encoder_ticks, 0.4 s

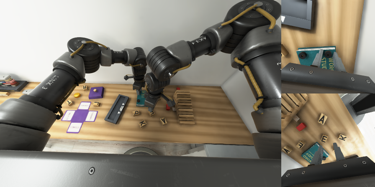R joints 107 6 -105 124 -70 7 144, 382 -54 930, 0 0 -100, -89 46 0, 34. L joints 92 -2 -111 71 -70 9 55, 563 24 837, 0 -1 -100, 95 -32 0, 33. Torso joints 704. Base. Camera 124 2 1392, 60 2 -80, 3 -100 0
3265,2117,850,3455,1255,2126,3685,34,3097,2029,786,2852,1246,2149,2672,33,704,0,0,2048

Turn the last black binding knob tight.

3268,2118,852,3455,1255,2130,3686,34,3098,2028,790,2847,1239,2153,3203,33,702,0,0,2048
